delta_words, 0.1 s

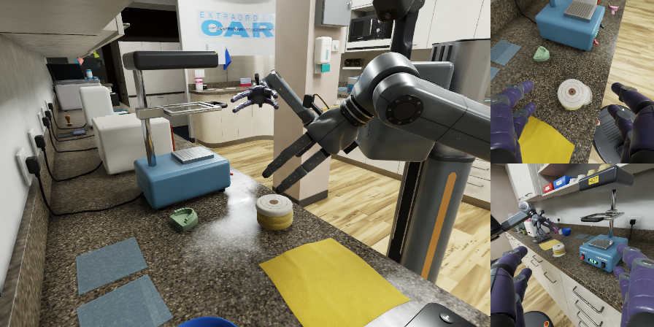R 36 155 1098, -19 14 -97, -98 9 20, 151, tips 22 -87 176, 22 87 176, -22 87 176, -22 -87 176. L 105 233 571, -53 75 39, 59 0 81, 135, tips 22 77 176, 22 -77 176, -22 -77 176, -22 77 176. Camera 395, -1 36 93, 100 2 0

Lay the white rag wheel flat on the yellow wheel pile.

done
